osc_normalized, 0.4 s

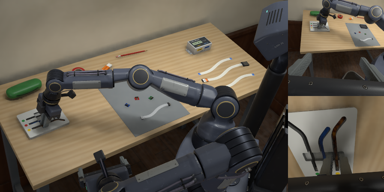R 722 1 17, 18 15 -97, -79 61 -5, 14. L 369 315 311, 40 -73 -55, -82 -56 15, 110. Camera 171 953 1250, 12 -71 -69, -95 -28 12

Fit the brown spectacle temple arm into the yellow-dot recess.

[0.002, -0.002, 0.023, 0.000, 0.000, 0.000, 0.62, 0.000, 0.000, 0.000, 0.000, 0.000, 0.000, -1.00]
